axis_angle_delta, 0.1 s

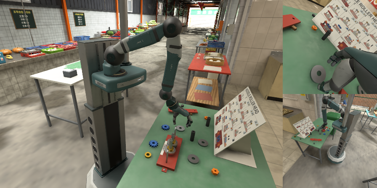R 404 236 50, 0 0 -100, 84 54 0, 63, tips 15 8 124, 24 86 126, 6 86 125. Base. Camera 795 -515 652, -64 64 -44, 70 71 1

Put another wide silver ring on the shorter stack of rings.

position: -0.3 0.8 -0.3; rotation: -0.03 -0.11 0.99 1.1; gripper: 6.3; thumb: 0.0 0.0 0.0; index: 0.0 0.0 0.0; middle: 0.0 0.0 0.0
base: 0.0 0.0 0.0
